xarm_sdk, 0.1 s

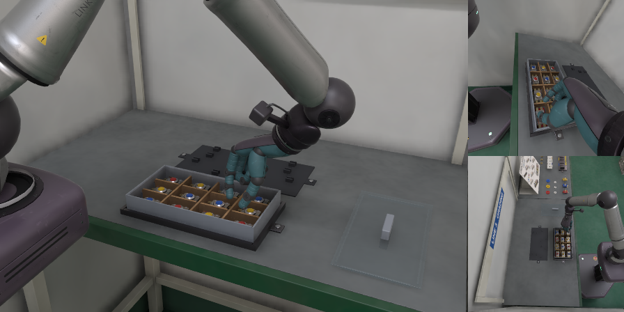R 335 -256 83, -28 19 -94, 55 84 1, 12, tips 15 28 124, 15 66 126, 7 44 74, -10 40 66, -21 39 59. Camera -325 -510 501, 84 33 -43, 37 -93 0
arm.set_servo_cartesian([334.7, -255.6, 83.3, 179.5, -20.0, 147.0])
arm.set_gripper_position(109)
arm.move_thumb(14.9, 27.6, 124.5)
arm.move_index(15.5, 66.2, 125.5)
arm.move_middle(6.5, 43.6, 74.0)
arm.move_ring(-10.1, 40.2, 66.0)
arm.move_little(-20.8, 39.3, 59.2)

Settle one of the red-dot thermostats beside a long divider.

arm.set_servo_cartesian([335.5, -260.9, 79.6, 179.5, -20.1, 159.5])
arm.move_thumb(15.1, 27.5, 124.7)
arm.move_index(15.4, 66.1, 125.6)
arm.move_middle(6.5, 43.7, 73.5)
arm.move_ring(-10.2, 40.3, 65.3)
arm.move_little(-20.5, 39.3, 59.0)
